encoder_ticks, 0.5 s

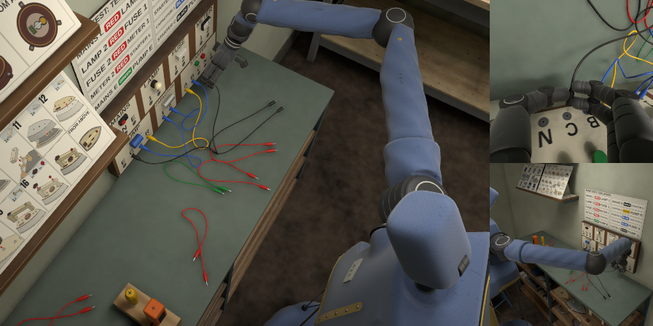R joints 104 74 -113 85 -59 21 21, 790 -643 102, 28 35 -89, 3 93 37, 2, tips 0 -14 159, 15 10 160, -15 11 160. Torso joints 682. Base. Camera 354 366 1489, 12 -47 -87, -92 -37 7
3233,2888,757,3017,1378,2283,2282,2,0,-14,159,15,10,160,-15,11,160,682,0,0,2048

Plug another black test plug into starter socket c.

3241,2869,740,2995,1387,2295,2282,0,0,-4,152,15,1,155,-15,2,156,682,0,0,2048
